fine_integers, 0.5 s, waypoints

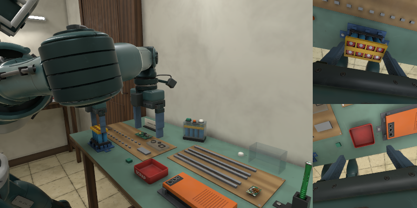R 357 -337 158, 0 0 -100, 0 -100 0, 99. L 330 1 85, 1 0 -100, -1 -100 0, 90. Base. Camera 47 -775 347, 61 77 -21, 78 -62 -3
35730,-33705,15805,-31388,15,-67,9891,32974,116,8471,-31371,123,-183,9043,0,0,0

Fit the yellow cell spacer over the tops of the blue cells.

35730,-33707,15801,-31389,14,-66,9891,32945,199,8157,-31371,123,-181,10043,-11,-11,0
